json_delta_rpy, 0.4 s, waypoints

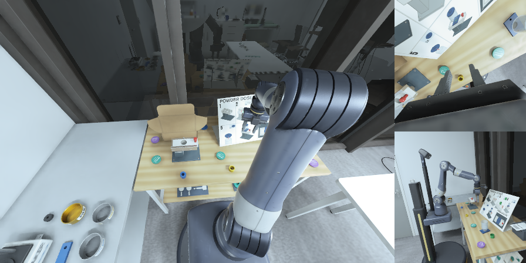R 459 -160 997, -1 2 -100, -32 -95 -1, 43. Base. Camera 19 146 1498, 67 -6 -74, -9 -100 0

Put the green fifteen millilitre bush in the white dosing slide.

{"arm": {"position": {"x": -3.0, "y": -144.7, "z": -11.8}, "rotation": {"roll": -0.6, "pitch": -0.4, "yaw": -9.4}, "grip": 0.45}}
